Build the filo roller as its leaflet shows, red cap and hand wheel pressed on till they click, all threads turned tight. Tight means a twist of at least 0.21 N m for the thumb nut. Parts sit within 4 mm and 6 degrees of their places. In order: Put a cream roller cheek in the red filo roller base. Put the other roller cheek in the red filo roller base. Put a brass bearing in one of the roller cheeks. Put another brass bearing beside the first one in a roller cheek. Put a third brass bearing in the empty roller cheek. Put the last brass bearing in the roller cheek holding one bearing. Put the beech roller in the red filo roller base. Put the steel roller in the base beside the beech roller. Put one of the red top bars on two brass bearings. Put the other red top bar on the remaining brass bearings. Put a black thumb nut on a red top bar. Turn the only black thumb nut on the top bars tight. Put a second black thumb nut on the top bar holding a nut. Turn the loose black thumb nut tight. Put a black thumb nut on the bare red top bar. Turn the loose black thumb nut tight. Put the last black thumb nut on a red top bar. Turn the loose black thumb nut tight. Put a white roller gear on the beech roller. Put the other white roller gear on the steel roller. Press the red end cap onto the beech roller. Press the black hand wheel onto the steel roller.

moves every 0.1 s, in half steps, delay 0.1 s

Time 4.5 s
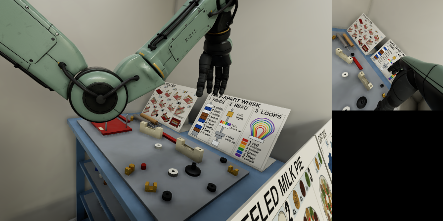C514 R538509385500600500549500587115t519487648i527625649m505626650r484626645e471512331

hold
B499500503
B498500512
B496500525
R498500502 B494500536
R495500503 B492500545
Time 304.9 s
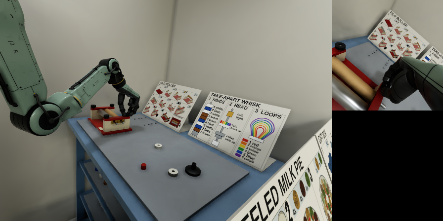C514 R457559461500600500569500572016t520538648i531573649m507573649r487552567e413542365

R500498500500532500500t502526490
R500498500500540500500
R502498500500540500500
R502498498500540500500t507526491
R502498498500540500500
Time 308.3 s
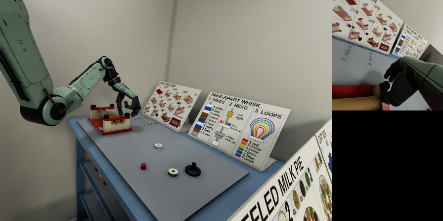C514 R457559461500600500598500519042t519526649i531587650m508587650r487548580e411539376

R500472500
R500466500
R500468500
R500480500
hold
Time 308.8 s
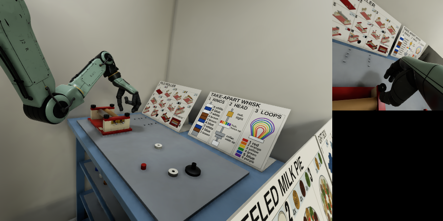C514 R457552461500600500598500519042t519526649i531587650m508587650r487548580e412537378

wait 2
Rt500496500i499505501m500496498
Rt500486502i497517502m499480486
Rt500472501i494528501m499471466
Rt501467498i494531497m500472449
Rt501475497i493521496m501488459
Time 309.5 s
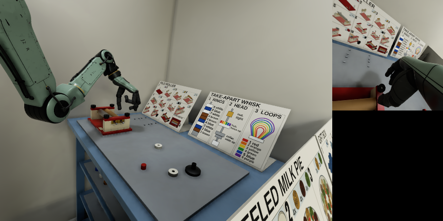C514 R457552461500600500598500519055t519512651i528604653m506566634r487548580e412537379

Ri494510497m501496481
Rt500496499m500498492
Rm500499495
R502500498t500503501i500499500
R512500492496496499500t500506501i500496501
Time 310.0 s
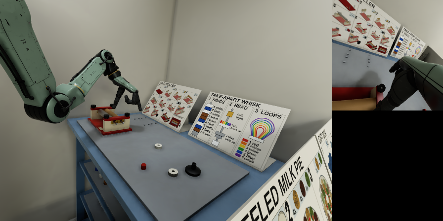C514 R457552461500600500598500519082t520487648i519625648m508552591r487548580e412537379

R522502482489492495500t500509501i500493502
R540508468481488492500t500510500i500491501
R557514455474482488500t499510500i500489501
R569522446469478485500t499511500i500489500
R574532441467476483500t500511500i500490500
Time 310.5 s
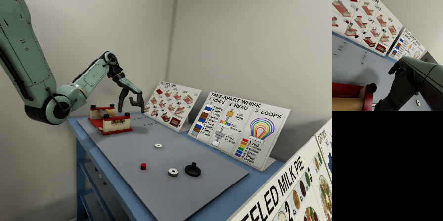C514 R466553454507599486596498528064t520500649i520613650m508552590r487548580e414538377

R575538439465476482500t500511500i500490500
R575538439465476482500t500511500i500490500
R575540439465476480500t500510500i500490500
R575540439465476480500t500509500i500489500
R568538443467476483500t500501500i500497500m500500499
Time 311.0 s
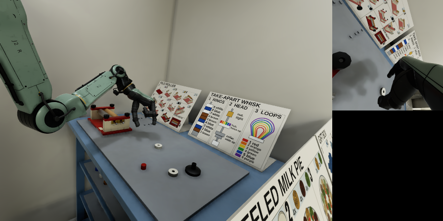C514 R488563436528587459586496550039t519517649i520597650m508552590r487548580e415541367

R558532449472480486500t501514498i502485498m500500497r500500498
R543524462480484489500t500499500i500497500m501500500r500500501
R528516475488490491500t500502500i499498500m500500501r500500501
R513508488493494494500r500500501
hold
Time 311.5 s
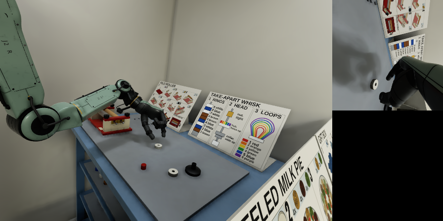C514 R503570424545572446577500564028t520523649i520588650m508552589r487548580e414543359

R500500500
hold
R500502500
R502510498
R502522498
R500534498
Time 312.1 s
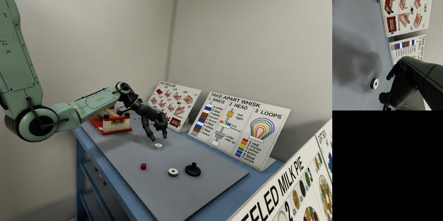C514 R504571423546571446576500565028t519523649i519588650m508552590r487548580e414543359

R500538500
R500534500
R500526500
R500516500
hold
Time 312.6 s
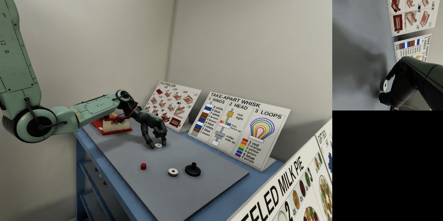C514 R504580423546570446576500565028t519523649i519588650m508552590r487548580e413543358

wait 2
Rt500504500i500496500
Rt500506500i500495500
Ri500494500
Rt500505500i501494500
Rt500504500i501494500
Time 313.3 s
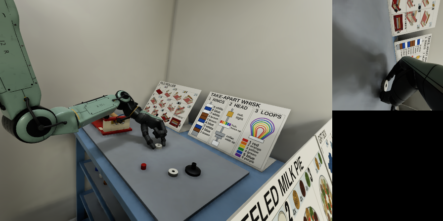C514 R504580423546571446576500565021t519528649i520584650m508552589r487548580e413543357

Rt500504500i501494500
Rt500501500i501494500
Rt501505499i501493498m500500499r500500499
Rt501513497i502487496m500500496r500500496
Rt501517495i502484495
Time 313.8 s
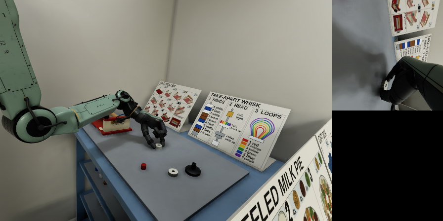C514 R504580423546571446576500565016t520531649i521579651m508552589r487548580e413543357

Rt501511497i501491497m500500496r500500496
Rt501508498i501493498m500500496r500500497
Rm500500496r500500497
Rm500500496r500500497
Rm500500496r500501497
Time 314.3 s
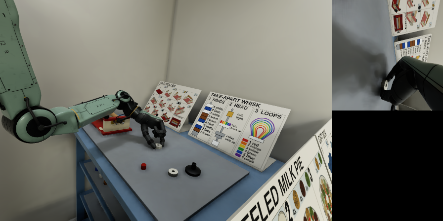C514 R504580423546571446576500565015t519532648i521579650m508553583r487549574e413543357

R500492500
R500474500m500500497r500501497
R497456503503502503500m500501497r500501497
R489448506508504512500
R479454510516508522500t502510498i501491498m500501498r500501498
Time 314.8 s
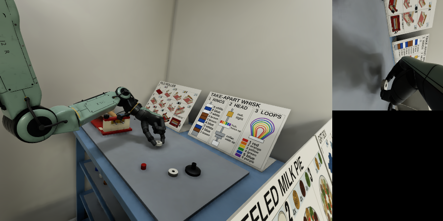C514 R503575423545572447576500565015t519532648i521579650m508553577r487550569e414543358

R470472514523512534500t502512497i501489497r499502499
R461484518527514543500t502514497i502487497
R454488523532516550500t502516496i502485496
R450490524537516555500t502517496i503483496
R450490522539518556500t502518495i502483495
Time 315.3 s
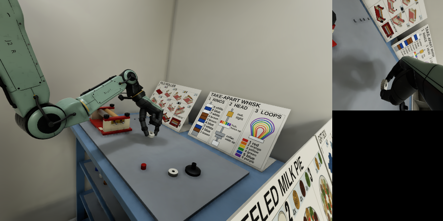C514 R493569428513592462581512558015t520532648i521578650m508554576r486552567e419542362

R450492522537518555500
R450494522537518557500i502483495
R448496521539518558500
R448498521539518558500
R448500521539518556500
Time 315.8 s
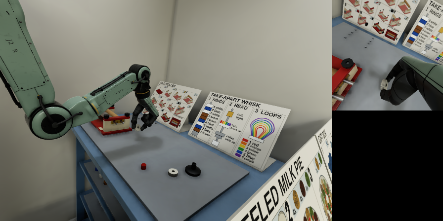C514 R476567436461592498577534553014t520532648i520578650m508554576r486552567e424541361

R449502519537518555500
R453508518531516546500
R465518519520510529500
R479520514509506516500
R490512506
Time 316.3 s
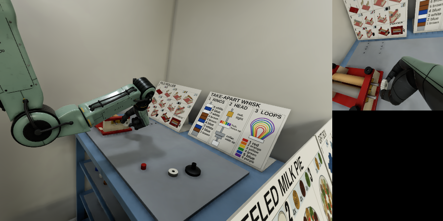C514 R462567443429564529567549556014t520532648i520578650m508554576r486552567e420543353

R498504502502500502500t501516496i502485496
R500500500502500500500t501510498i501491498
Rt501507498i501493498
hold
R498500502
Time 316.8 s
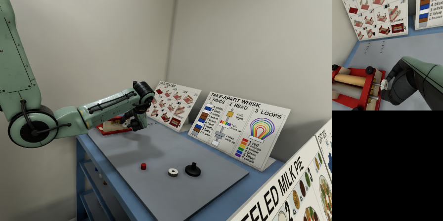C514 R461569444427561531566550556015t520532648i520579650m508554576r486552567e420543353

R493504505t501508499
R488504510500498500500
R487502512
R489500514
R486500515
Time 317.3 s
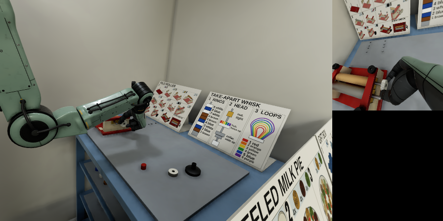C514 R459569445427561530565550557016t520532649i520579650m508554576r486552567e419543353

R486500515
R486500515
R489500512
hold
hold
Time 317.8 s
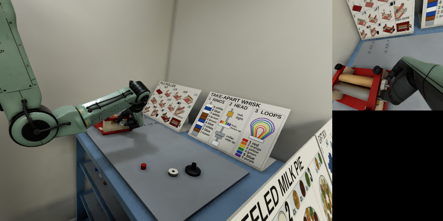C514 R455569449427561530565550557016t520532649i520579650m508554576r486552567e418543354

hold
Rt500505499i500496499
Rt500501500i500499500
Rt500499500i500501500
hold
Rt500499500i500501500
Rt500498500i500501500
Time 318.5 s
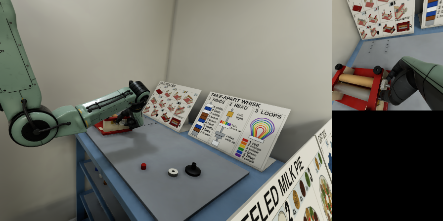C514 R455569449427561530565550557018t520530649i520580650m508554576r486552567e418543354

Rt500495500i499504500
Rt500494500
Rt500494500
R498500500t499494500i500501500
Rt499494500
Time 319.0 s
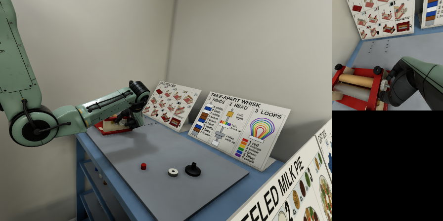C514 R456569450427561530565550557023t521527648i520584650m508554576r486552567e418543354

hold
R504502493t499498500
R516500481t499502500i500501500m500499506r500498505
R530500468496506499500t500504500m500498509r500499506
R536500457487514501500m500498509r500499506
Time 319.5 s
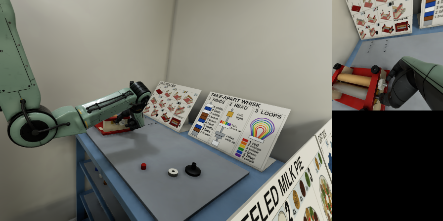C514 R458569447427561531566550556027t520523648i520585650m508553579r486551570e418543353

R538500449479526502500t500502500m500500506r501499506
R541500445471538502500m500501504r501498505
R542500440465548501500m500500503r501498504
R545500436463554500500m500500503r500499503
R545498434466558497500
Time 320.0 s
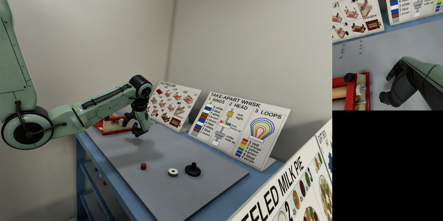C514 R469570432438569538578560518024t520526648i520586650m508552588r487549578e418544351

R543498436467558493500
R543500436468558489500
R542500438470558485500
R542500438473560482500
R542500438476560478500
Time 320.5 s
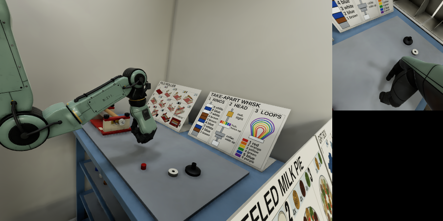C514 R483570414469585543575550457024t520526648i520586650m508552589r487548580e416544350

R542500438479558475500
R540500437480558471500
R540502439483556468500
R541504442485556464500
R542504440487554458500
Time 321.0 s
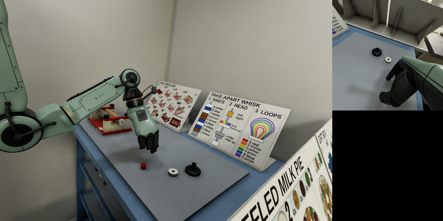C514 R496571397514593533549523416024t520526648i520586650m508552589r487548580e412545348

R542504440488552454500
R540506441490548453500
R539508445492544453500
R533506454495536458500
R526504467497526467500
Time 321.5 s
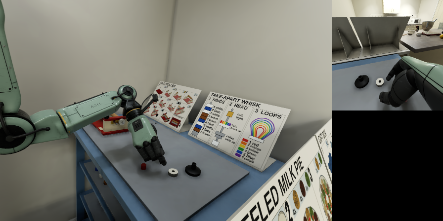C514 R510571378563577506508502400024t520526648i520586650m508552589r487548580e409545345

R517504479496516479500
R506502491
hold
R500498500500500498500
hold
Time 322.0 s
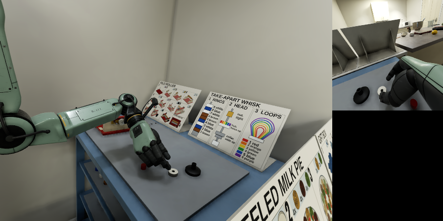C514 R513572375570571501501500400024t520526648i520586650m508552589r487548580e409545345

R500500500
R502506500t500498500i500503500
R510514500
R516522500
R520530500
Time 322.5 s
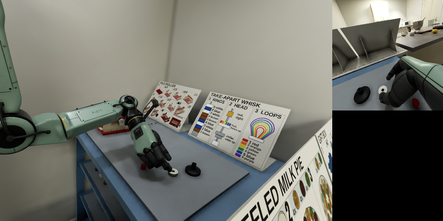C514 R515574375571570501501500400027t520524648i520589650m508552589r487548580e410545346

R520532500
R516526500
R510518500
hold
hold
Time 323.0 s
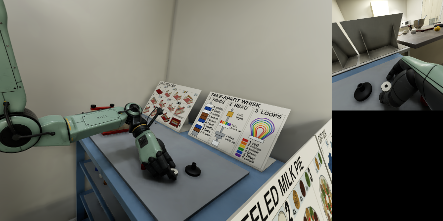C514 R519580375571570501501500400027t520524648i520589650m508552589r487548580e411545347

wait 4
Rt500504500i500496500
Rt500505500i500495500
hold
Rt500504500i500495500
Ri500495500
